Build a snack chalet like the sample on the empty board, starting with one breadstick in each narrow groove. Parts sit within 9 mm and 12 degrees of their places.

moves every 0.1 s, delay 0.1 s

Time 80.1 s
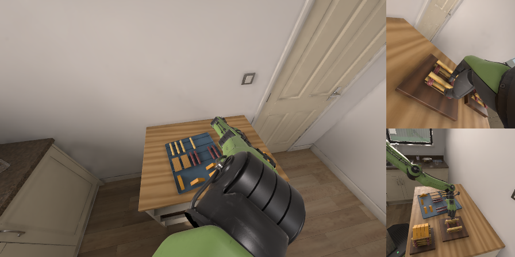C546 R574683395521597487597481517012t515528625i515566625m507544574r490540566e544607330 E448546

R449500478490501502500
R449503478492499502500
R449504478493497503500
R449505477494496504500
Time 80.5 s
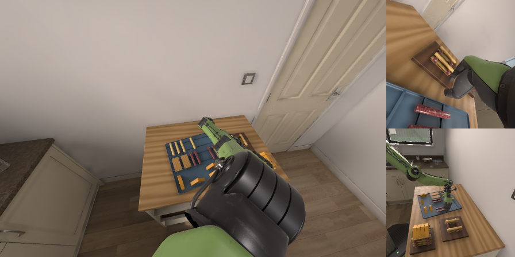C546 R554683386519595475597486519012t515528625i516566625m507544574r490540566e540612327 E448546

R449505478496495505500
R449505478497494506500
R449504478498494507500
R449504477499495508500
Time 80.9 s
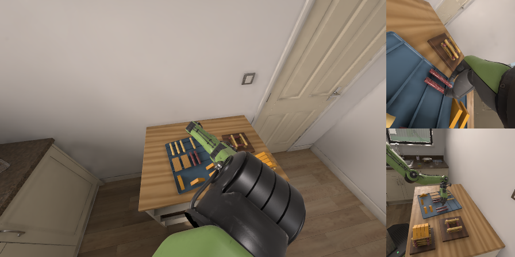C546 R532684376514595471596494527012t515528625i516566625m507544574r490540566e536618321 E448546

R450505478500496508500
R453505480500496509500
R458504482500496508500
R466503485500497507500
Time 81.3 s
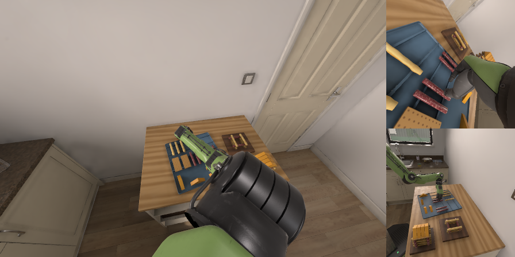C546 R512686367505596472594505534012t515528625i516566625m507544574r490540566e531624314 E448546

R475503489500499505500
R486502495
hold
hold
